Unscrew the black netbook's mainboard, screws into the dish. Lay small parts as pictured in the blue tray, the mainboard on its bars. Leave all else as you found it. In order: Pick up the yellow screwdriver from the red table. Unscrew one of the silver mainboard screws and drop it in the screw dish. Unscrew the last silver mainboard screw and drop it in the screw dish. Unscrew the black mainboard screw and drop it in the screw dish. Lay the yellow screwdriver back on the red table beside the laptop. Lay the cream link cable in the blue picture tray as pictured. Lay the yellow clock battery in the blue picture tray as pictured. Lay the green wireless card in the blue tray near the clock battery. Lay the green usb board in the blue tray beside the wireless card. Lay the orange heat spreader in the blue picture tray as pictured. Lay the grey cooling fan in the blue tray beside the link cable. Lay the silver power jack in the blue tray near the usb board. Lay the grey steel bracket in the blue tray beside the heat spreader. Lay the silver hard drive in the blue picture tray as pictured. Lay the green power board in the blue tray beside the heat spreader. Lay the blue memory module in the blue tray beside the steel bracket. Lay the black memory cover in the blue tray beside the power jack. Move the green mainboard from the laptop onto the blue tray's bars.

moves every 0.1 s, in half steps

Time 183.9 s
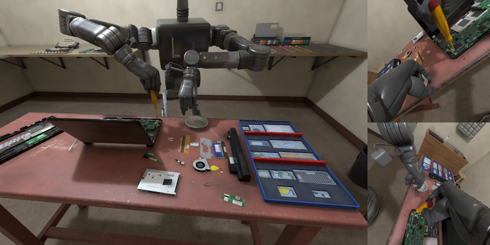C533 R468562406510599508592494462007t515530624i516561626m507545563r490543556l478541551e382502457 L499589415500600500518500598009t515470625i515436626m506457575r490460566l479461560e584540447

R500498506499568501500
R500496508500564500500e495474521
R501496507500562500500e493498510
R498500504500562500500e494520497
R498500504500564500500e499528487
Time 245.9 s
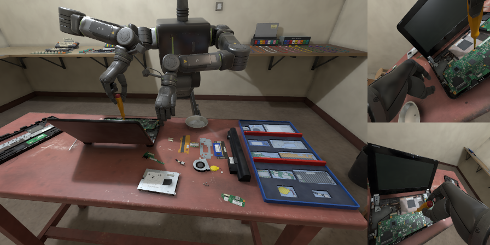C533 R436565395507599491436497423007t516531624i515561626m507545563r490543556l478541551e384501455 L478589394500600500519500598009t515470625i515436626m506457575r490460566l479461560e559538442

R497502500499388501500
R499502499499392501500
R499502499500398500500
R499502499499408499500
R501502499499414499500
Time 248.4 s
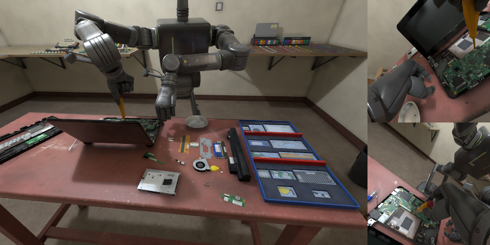C533 R438565394489599504500496600007t515530624i515561626m507545563r490543556l478541551e410505433 L478589394500600500519500598009t515470625i515436626m506457575r490460566l479461560e559538442

hold
hold
hold
R501496501
R501490501500508500500e504490502
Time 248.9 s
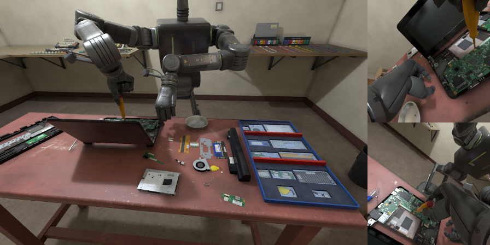C533 R438564394489599504500496600007t515530624i515561626m507545563r490543556l478541551e410505432 L478589394500600500519500598009t515470625i515436626m506457575r490460566l479461560e559538442

R503490500500544500500e493498504
R501492499500586500500e471504513
R496498498500610500500e445512527
R494498497500614500500
R496498498500614500500e413524554
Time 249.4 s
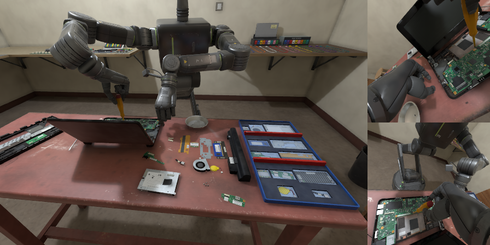C533 R437564393495599511571496570007t515530624i515561626m507545563r490543556l478541551e401506438 L478589394500600500519500598009t515470625i515436626m506457575r490460566l479461560e559538442

R497496500500614500500e406530566
R497496503499614499500
R496496504497614500500
R496496504497614500500e421508594
R496496504499612499500
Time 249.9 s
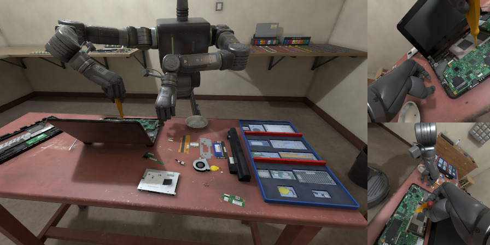C533 R436564393505599510597497477007t515530624i515561626m507545563r490543556l478541551e378511458 L478588394500600500519500598009t515470625i515436626m506457575r490460566l479461560e559537442

R497496506499602499500
R498498507500592500500
R501496504500586500500
R501498504500582500500
R501498507500580500500
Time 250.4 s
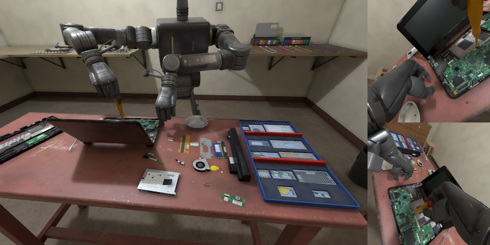C533 R436564394511599503553497416007t515530624i515561626m507545563r490543556l478541551e369513473 L478589394500600500519500598009t515470625i515436626m506457575r490460566l479461560e559537442

R501496507500580500500e493514510
R500496506499584501500
R500498503499588501500e509504475 Le496502498
R503494503499596501500
R504496507500604500500
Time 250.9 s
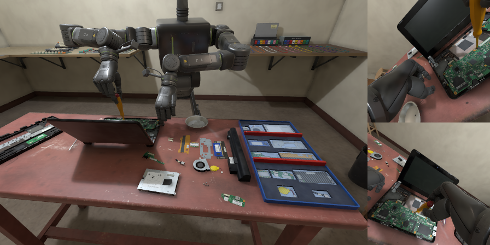C533 R436564395510599495479497402007t515530624i515561626m507545563r490543556l478541551e371514470 L478588394500600500519500598009t515470625i515436626m506457575r490460566l479461560e559537442

R505496506500610500500e559456411
R504498504500614500500e577454401
R506496503500614503500
R507498504503616503500e592470405
R508498506503616503500e600452423 Le497502500
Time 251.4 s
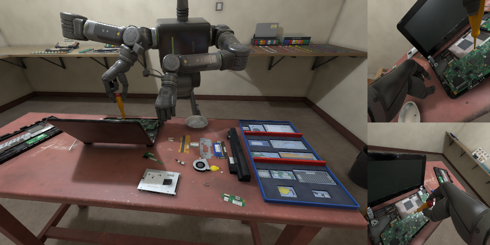C533 R436564395501599488407497464007t515530624i515561626m507545563r490543556l478541551e389505448 L478589393500600500519500598009t515470625i515436626m506457575r490460566l479461560e559538442

R507498504501614501500e598442441
R506494503500584503500e573452464
R504494502501540501500
hold
hold
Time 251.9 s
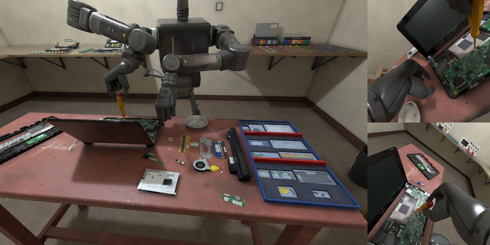C533 R437564395495599490401496510007t515530624i515561626m507545563r490543556l478541551e403496439 L478589394500600500519500598009t515470625i515436626m506457575r490460566l479461560e559538442

hold
hold
hold
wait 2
R500498503
R499498501
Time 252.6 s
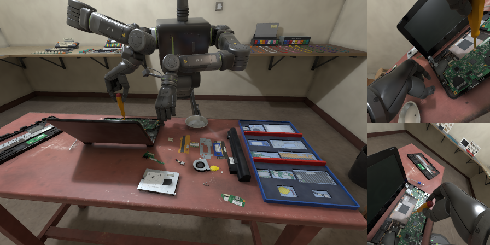C533 R437564395495599490401496510007t515530624i515561626m507545563r490543556l478541551e403496439 L478589394500600500519500598009t515470625i515436626m506457575r490460566l479461560e559538442

R499502501
R501506501
R501506501
hold
hold
hold
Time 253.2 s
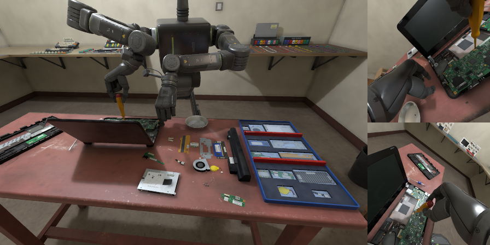C533 R437565395495599490401496510007t515531624i515561626m507545563r490543556l478541551e403497439 L478589394500600500519500598009t515470625i515436626m506457575r490460566l479461560e559538442

hold
hold
hold
hold
hold
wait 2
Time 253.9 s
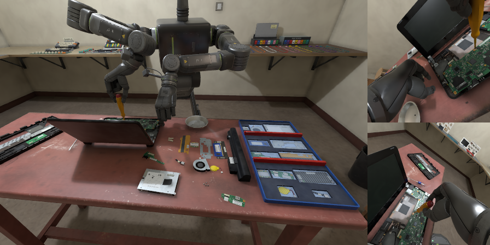C533 R437565395495599490401496510007t515531624i515561626m507545563r490543556l478541551e403497439 L478589394500600500519500598009t515470625i515436626m506457575r490460566l479461560e559538442

hold
hold
hold
hold
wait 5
R499500501500456500500
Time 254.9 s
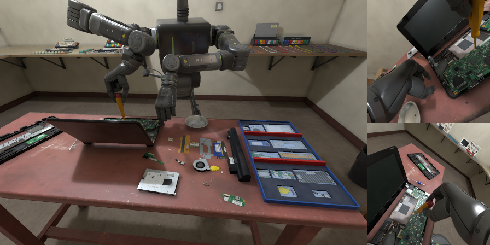C533 R437565395495599490400496508007t515531624i515561626m507545563r490543556l478541551e403497439 L478589394500600500519500598009t515470625i515436626m506457575r490460566l479461560e559538442

R496502501500412500500e442496543
R494502503500388500500
R499502501500386500500
R500502500500384500500
R500502500500384500500
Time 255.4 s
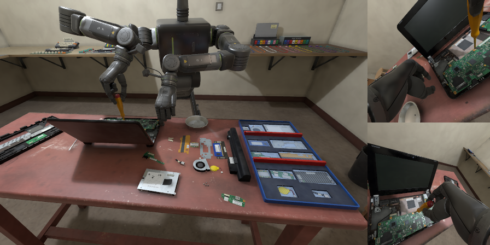C533 R436565395506599491436497423007t515531624i515561626m507545563r490543556l478541551e384501454 L478589394500600500519500598009t515470625i515436626m506457575r490460566l479461560e559538442

R500502500500388500500
R501502499500392500500
R501502499499400499500
R501502499499406499500
R501502499499412499500
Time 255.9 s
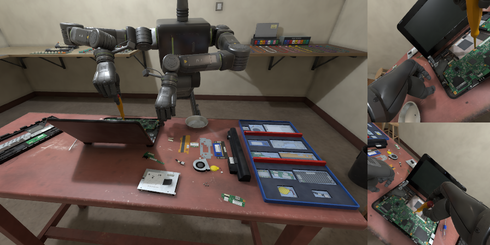C533 R436564394511599499519497402007t515531624i515561626m507545563r490543556l478541551e370513473 L478589394500600500519500598009t515470625i515436626m506457575r490460566l479461560e559538442

R501502499499416499500
R503502500500420500500
R503502500500420500500
R506502500499416499500e514510465 Le496500501
R506500500500412497500e523518451
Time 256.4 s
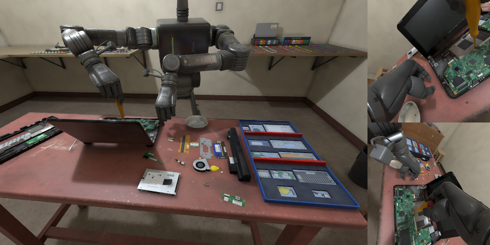C533 R437564394509599506578497438007t515531624i515561626m507545563r490543556l478541551e370515470 L478589394500600500519500598009t515470625i515436626m506457575r490460566l479461560e559538442

R504502502501404499500
R507502502500394500500
R508500503500386500500
R508502506501384499500
R508502506501384499500
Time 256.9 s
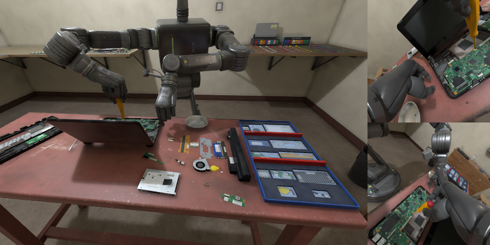C533 R437565394501599511596496527007t515531624i515561626m507545563r490543556l478541551e383517451 L478589393500600500519500598009t515470625i515436626m506457575r490460566l479461560e559538442

R505502506500384500500e589494417
R504502507500384500500e590488427
R504500507501384501500e584488443
R504502507501390501500e577476453
R503500506501398501500e569446468
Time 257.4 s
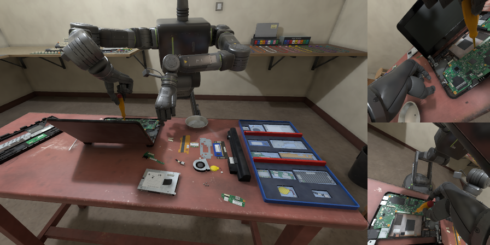C533 R438565395491599507531496595007t515531624i515561626m507545563r490543556l478541551e403514435 L478589394500600500519500598009t515470625i515436626m506457575r490460566l479461560e559538442

R500500506501414501500e554442482
R500500506501448501500
R498500504500478500500
hold
hold
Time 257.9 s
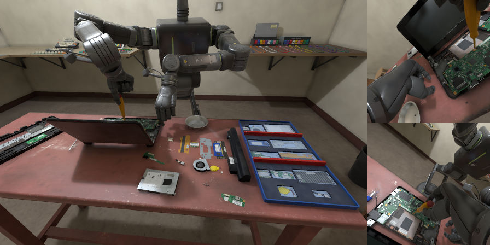C533 R437564395490599504500496600007t515531624i515561626m507545563r490543556l478541551e409506433 L478589394500600500519500598009t515470625i515436626m506457575r490460566l479461560e559538442

hold
hold
hold
hold
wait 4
R503496503e509490497
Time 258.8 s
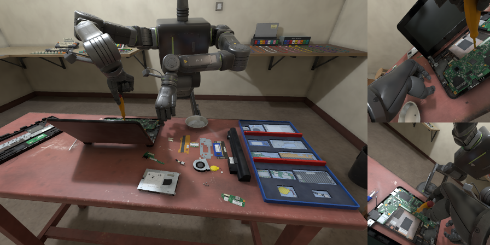C533 R438564395490599504500496600007t515531624i515561626m507545563r490543556l478541551e409506433 L478589394500600500519500598009t515470625i515436626m506457575r490460566l479461560e559538442

R503492503500508500500
R503492500499544501500
R501494499499586501500e467510514
R499496499500610500500
R499496499500614500500
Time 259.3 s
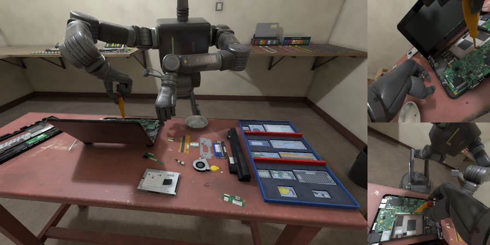C533 R438564394493599509556497583007t515531624i515561626m507545563r490543556l478541551e404506436 L478589393500600500519500598009t515470625i515436626m506457575r490460566l479461560e559538442

R499496499500614500500
R499496499499614499500e409526566
R499496499499614499500
R497498500499616499500
R497496503499614499500e422508592
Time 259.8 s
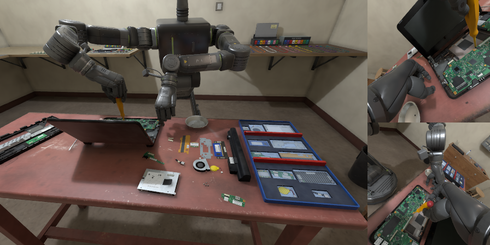C533 R437564393503599511600497497007t515531624i515561626m507545563r490543556l478541551e382511453 L478589394500600500519500598009t515470625i515436626m506457575r490460566l479461560e559538442

R497496503500612500500
R498494504499602499500
R498498504499592501500
R498498504499586501500
R501498504500582500500
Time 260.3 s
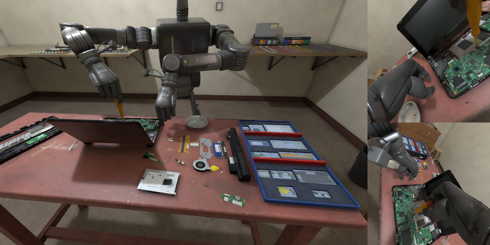C533 R436564394510599505564497424007t515531624i515561626m507545563r490543556l478541551e370513471 L478589394500600500519500598009t515470625i515436626m506457575r490460566l479461560e559538442

R503496506500580500500
R501496504500580500500e494510505
R498498504500584500500
R498498504500586500500e506504478
R500494503499592501500
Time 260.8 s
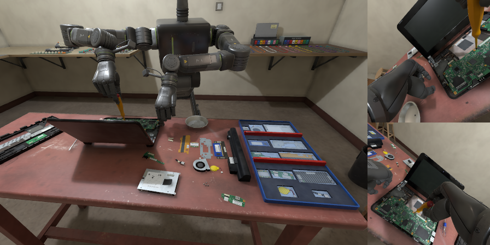C533 R436564395511599497498497400007t515531624i515561626m507545563r490543556l478541551e370515472 L478589394500600500519500598009t515470625i515436626m506457575r490460566l479461560e559538442

R501496504499600501500
R504494504499610501500
R503498506500614500500
R504498504501616501500e585462401
R504498504503616503500
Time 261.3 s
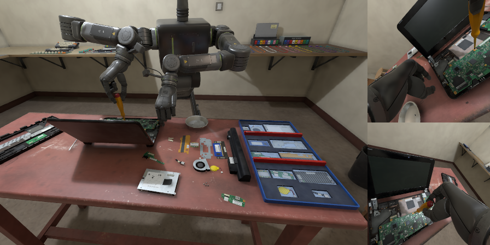C533 R436564395504599489417497445007t515531624i515561626m507545563r490543556l478541551e383507452 L478589393500600500519500598009t515470625i515436626m506457575r490460566l479461560e559538442

R507496504503614503500e599452421 Le496498501
R507500507501614501500e598440441
R504494504500588503500e575450463
R503494503501544501500t502510498
hold
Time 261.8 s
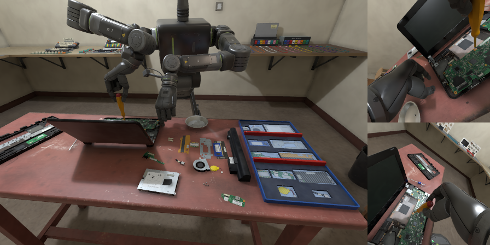C533 R437564395495599490401496511007t515530624i515561626m507545563r490543556l478541551e402497440 L478589393500600500519500598009t515470625i515436626m506457575r490460566l479461560e559538442

hold
hold
hold
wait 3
R503498503
hold
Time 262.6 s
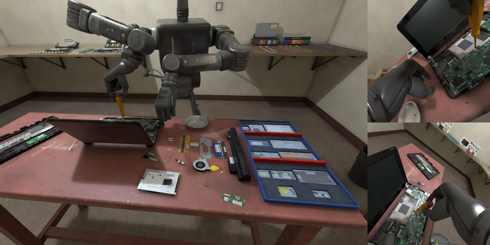C533 R437564395495599490401496510007t516530625i515561626m507545563r490543556l478541551e402497439 L478589394500600500519500598009t515470625i515436626m506457575r490460566l479461560e559538442

R504502502
R503504503
hold
hold
hold
